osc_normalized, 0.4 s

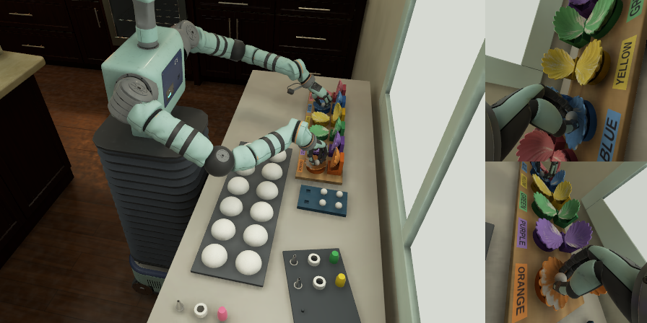R 604 -11 908, 11 -4 -99, 73 68 6, 15, tips 13 24 104, 18 53 105, 3 52 105. L 608 377 906, 28 29 -92, -90 42 -14, 15, tips 13 -25 104, 17 -53 105, 3 -52 105. Base. Camera 560 -1072 1811, -16 73 -66, 98 21 -1

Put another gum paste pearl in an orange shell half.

[0.001, -0.007, 0.000, 0.000, 0.000, 0.000, 1.00, 0.002, -0.011, 0.004, 0.000, 0.000, 0.000, 0.000, 0.000, 0.000, 0.003, -0.008, 0.006, 0.000, 0.000, 0.000, 1.00, -0.001, 0.008, 0.003, 0.000, 0.000, 0.000, 0.000, 0.000, 0.000, 0.000, 0.000, 0.000]
